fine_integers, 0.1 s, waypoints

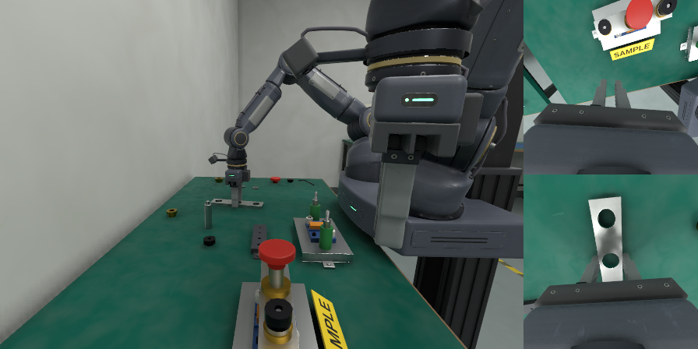R 515 -133 15, 0 0 -100, -16 -99 0, 41. L 302 486 217, 0 0 -100, -35 -94 0, 15. Base. Camera 413 696 314, 2 -97 -23, -100 -2 1
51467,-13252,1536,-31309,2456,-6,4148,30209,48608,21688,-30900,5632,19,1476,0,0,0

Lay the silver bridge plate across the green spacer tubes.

51109,-12920,3658,-31275,2603,-46,3152,30192,48603,21700,-30896,5630,20,1476,14,-1,-1
